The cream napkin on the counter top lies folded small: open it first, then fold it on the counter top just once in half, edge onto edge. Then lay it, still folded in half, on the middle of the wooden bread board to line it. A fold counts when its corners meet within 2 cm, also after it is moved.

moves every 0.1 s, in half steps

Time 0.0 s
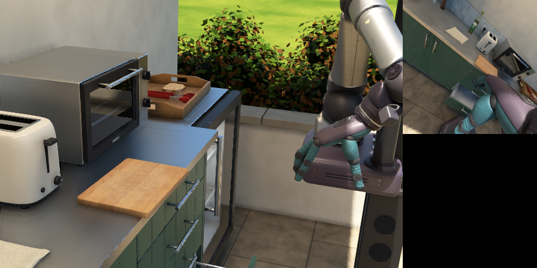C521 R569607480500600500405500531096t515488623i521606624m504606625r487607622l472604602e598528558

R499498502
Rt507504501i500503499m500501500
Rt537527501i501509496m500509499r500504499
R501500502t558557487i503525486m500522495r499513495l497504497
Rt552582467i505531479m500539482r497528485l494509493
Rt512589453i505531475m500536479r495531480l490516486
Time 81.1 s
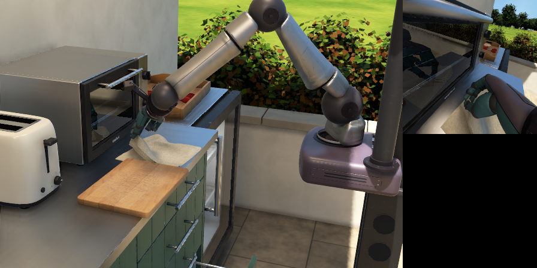C521 R456639621453587511509492599000t515541623i524555625m506555625r490542560l478540554e548540591

R518454516
R528428527
R534414535
R536412542496502499500
R537416551492506498500
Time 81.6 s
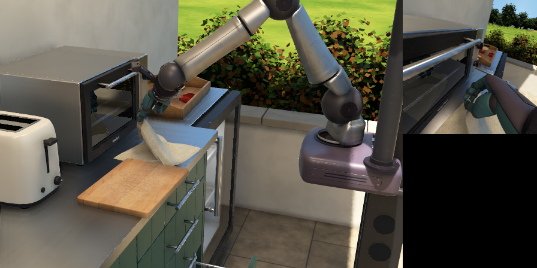C521 R461625626453588511510493599000t515541623i524555625m506555625r490542560l478540554e556533595

R537422559488508497500
R535430565487510496500
R534442568487510496500
R531454572488510497500
R530466576490508497500
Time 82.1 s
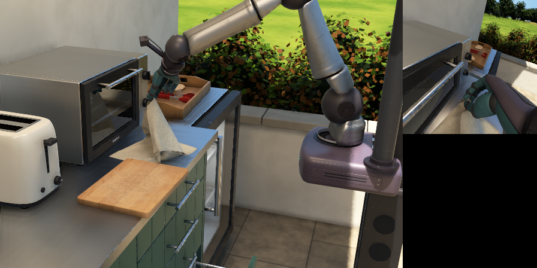C521 R468613639456589506516501599000t515541623i524555625m506555625r490542560l478540554e566527602

R529474577490508499500
R524480566492506500500
R517488542
R509494519498502499500
hold
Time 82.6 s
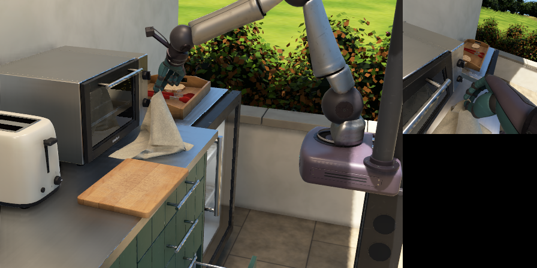C521 R471610649456590504520505598000t515541623i524555625m506555625r490542560l478540554e570525606

hold
hold
hold
hold
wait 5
R509504534498502501500
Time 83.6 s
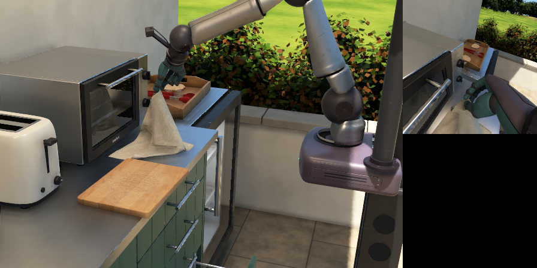C521 R471610649456590504520505598000t515541623i524555625m506555625r490542560l478540554e570525605

R516512567494504505500
R522520596492506506500
R522526602491506508500e496508543
R521534600491506508500
R517542597491504510500
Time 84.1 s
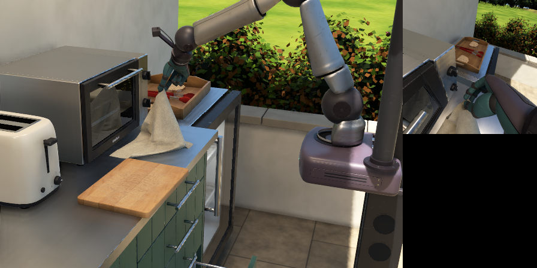C521 R474614665453588502523510597000t515541623i524555625m506555625r490542560l478540554e569526612

R516550594491502510500
R515554592491502510500
R513560585491502508500
R510564578493500508500
R508566571493500508500
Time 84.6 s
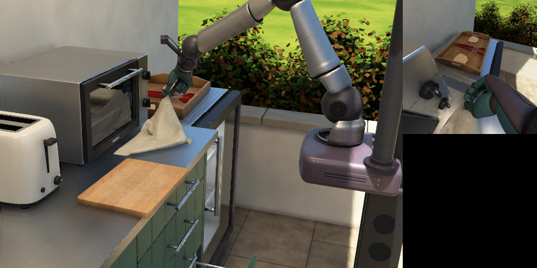C521 R476625682448585497523518596000t515541623i524555625m506555625r490542560l478540554e565531621

R507568567494500507500
R506566558494502507500
R505566547
R504562537497500503500
R502560528496500501500
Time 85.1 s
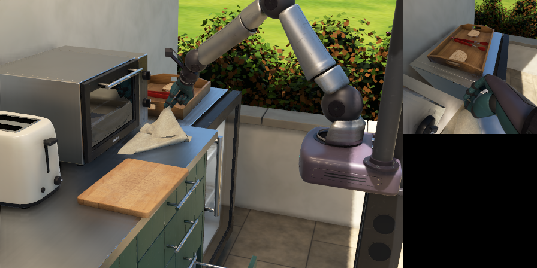C521 R477639694445583494523522595000t515541623i524555625m506555625r490542560l478540554e559537630

R501558525496500501500
R500554521e480532534
R502540515498500501500e485524523
Re492514514
hold
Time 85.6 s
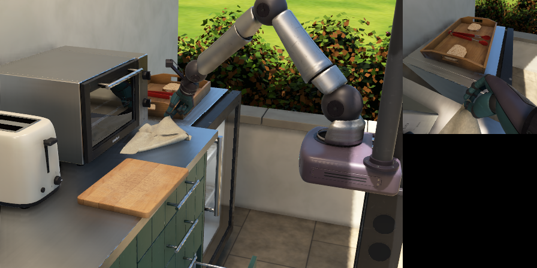C521 R477649698444583491523525594000t515541623i524555625m506555625r490542560l478540554e555543635

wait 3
R501498498
hold
hold
R502498501t500499500i500502500m500501500l501500501
R503498505t500488501i501511501m500511501r500500502
R504498507t499477501i500516501m500517501r500498504l500500503
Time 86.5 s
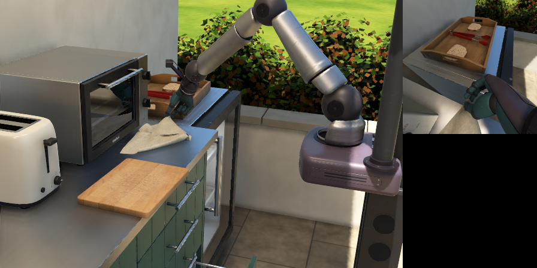C521 R477649698444583491522525594010t515535624i524560625m506561625r490541561l479540555e555543635

R505500510t500475501i500519501m500521501
R505500510i500517500m500516500r500499503l500500503
R507498512r500500502
R510494522t500497500
R516490530r500500501l500499501
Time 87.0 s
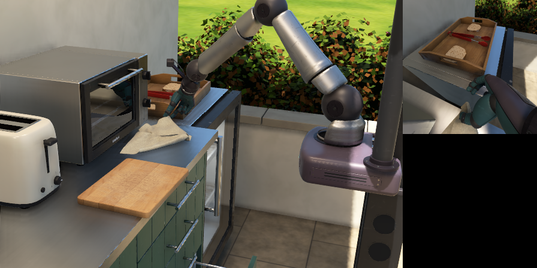C521 R477649700444583491522525594051t515514625i524580626m506580625r490540565l478540559e556543637

R523478528503500497500
R530462519507500492500
R534440499513498485500
R537426482516498480500l501500500e524456453
R533430451518498474500e521454437
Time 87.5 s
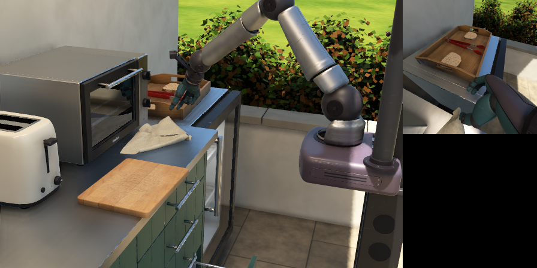C521 R484640703452587497523517596052t515513625i524581626m506580625r490540566l479539559e560539635

R528440425515500471500e516458430
R520458397512500468500
R516468382508502467500
R514476373508502467500
R513482372505502468500
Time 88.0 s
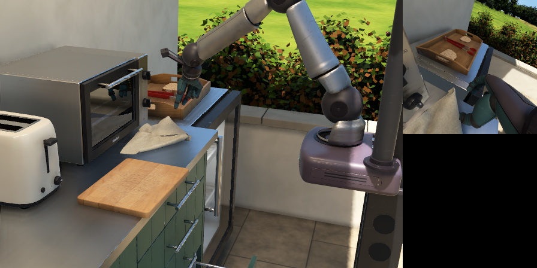C521 R488632684470595503526505596052t515513625i524581626m506580625r490540566l479539559e562532620

R510492376503502470500
R506502381499504468500
R502512386494506469500
R501516396491506472500e472516483
R503516426494504479500
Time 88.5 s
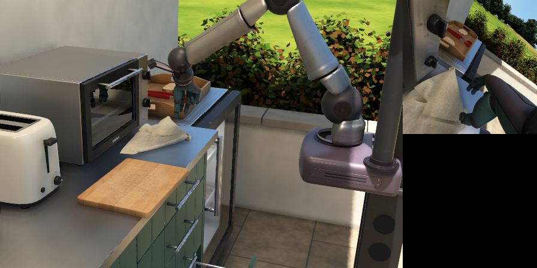C521 R490633659492600503530500596052t515513625i524581626m506580625r490540566l479539559e559532611

hold
hold
hold
hold
R500498500
R492502500502500509500t500503500i499498500m500498500
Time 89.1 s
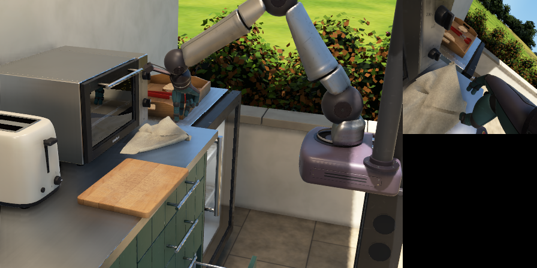C521 R490634655496600502530500595052t515513625i524581626m506580625r490540566l479539559e558533611

R478510498508498521500t500510499i499495500m500495499r500501499l500500499
R466518496513496533500t500504500i500498500m500498500r500501500l500499500
R458522494517494541500t500511498i500494499m500494499r500501498l500500499
R454526495519494541500t500496500i500501500m500501500r500500501l500500501
R451530496520494539500i500501500
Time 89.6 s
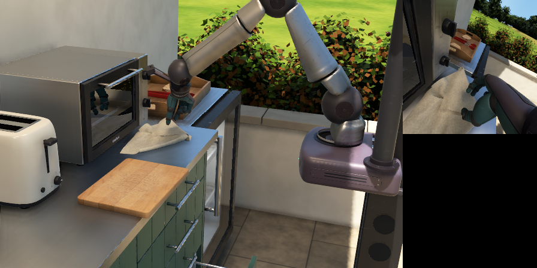C521 R481638655473596511527496596040t515521624i524576625m506576625r490541565l479539559e556533607

R451536496519496535500
R449540497518496530500
R459536498514498523500
R473524500510498515500
hold
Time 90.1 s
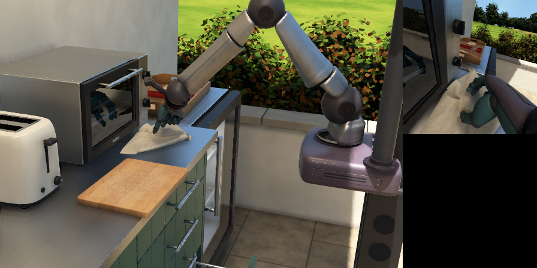C521 R472644655457588520527491596046t515516624i524578625m506577625r490540566l479539560e548539600

R499500502
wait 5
R503500503
hold
hold
R504498501
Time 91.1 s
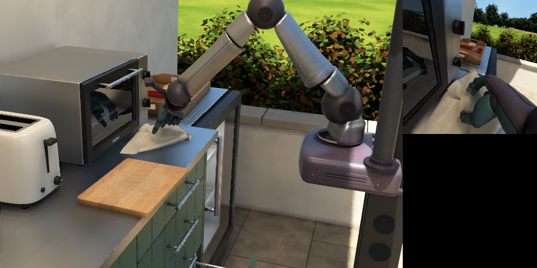C521 R472645655456587521526491596046t515516624i524578625m506577625r490540566l479539560e548540599

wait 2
R502508501
R501518502
R501526502502500501500
R501526502e481518501
R502524501
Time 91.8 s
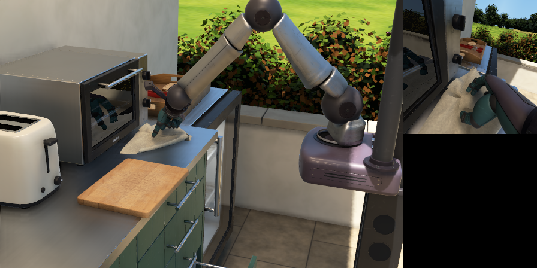C521 R471648655456587521526490596046t515516624i524578625m506577625r490540566l479539560e546542599

R502522501
hold
R502508501501500498500
hold
Rm500500501
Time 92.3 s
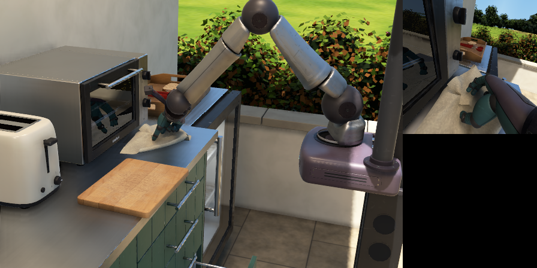C521 R471651655456587522526489596047t516516624i524578625m506578625r490540566l479539560e544543599

hold
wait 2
Rt500506500i497500500m498500500
Rt501516500
hold
hold
